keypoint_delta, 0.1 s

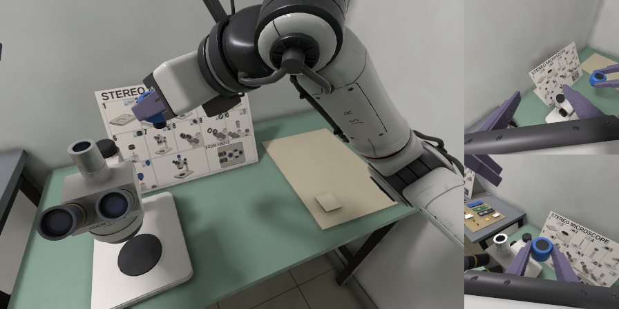R -123 177 322, -67 55 50, 59 0 81, 46. L -345 80 295, 19 65 74, 97 0 -25, 103. Base. Camera 1244, 0 66 75, 100 0 0

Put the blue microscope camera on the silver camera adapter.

R462479474500500493481500482 L500500500500500500500500500 B500500500
